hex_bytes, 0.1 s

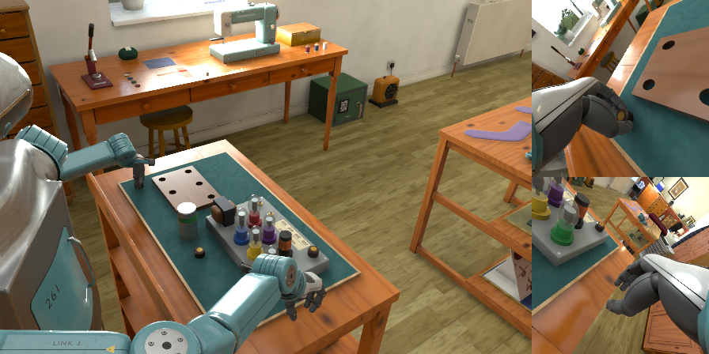R 103 811 675, 0 100 0, 76 0 65, 32, tips 15 23 125, 21 70 126, 4 70 126. L -401 884 1259, 0 100 0, 9 0 -100, 24, tips 15 -28 124, 21 -66 125, 4 -67 125. Base. Camera 915, 2 56 83, 100 -3 0

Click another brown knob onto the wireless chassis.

800800800800800800A95800800800800800800800800800800800800800800800EB17F380680E80080080080280C808800800800
